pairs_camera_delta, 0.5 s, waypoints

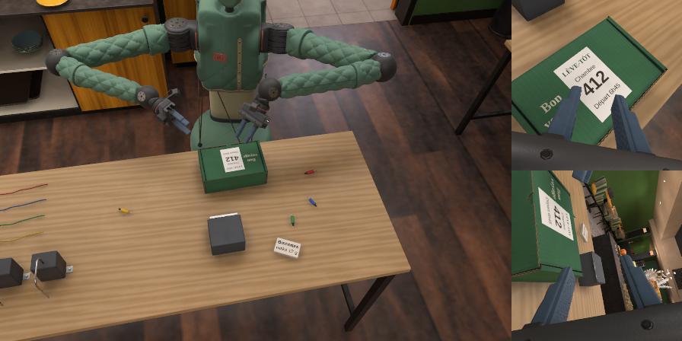R -264 -164 1636, 77 60 -23, 7 -44 -90, 50. L -51 -126 1636, -49 83 25, -75 -55 36, 35. Base. Camera 1423, 4 -58 -81

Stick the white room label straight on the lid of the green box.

R: position x=+0 y=+0 z=+0 | L: position x=+57 y=-43 z=-35 grip=+17 | base forward=+0 left=+0 turn_left=+0.0
